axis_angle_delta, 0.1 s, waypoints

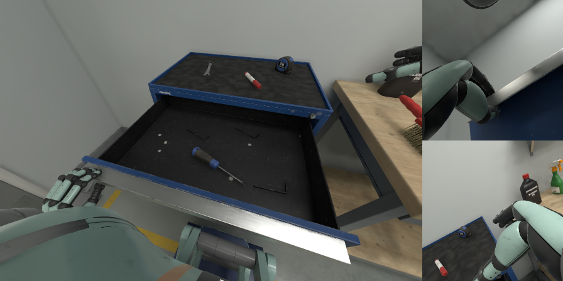R 502 -225 293, 60 63 -50, 77 -63 13, 96, tips 15 -12 123, 21 106 124, 4 106 125, -13 107 122. L 206 339 79, 100 0 3, 3 0 -100, 12, tips 14 -36 123, 19 -63 124, 4 -63 124, -13 -63 121. Camera 123 23 396, 65 20 -73, 29 -96 0

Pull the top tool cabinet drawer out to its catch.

right position: 0.0 0.0 0.0; rotation: 0.50 -0.77 0.39 0.1
left position: -0.2 0.0 -0.2; rotation: 0.01 0.98 -0.21 1.0; gripper: 0.0; thumb: 0.4 -3.7 -2.0; index: 0.1 2.6 -1.1; middle: 0.1 1.3 -0.5; ring: 0.1 0.7 -0.2
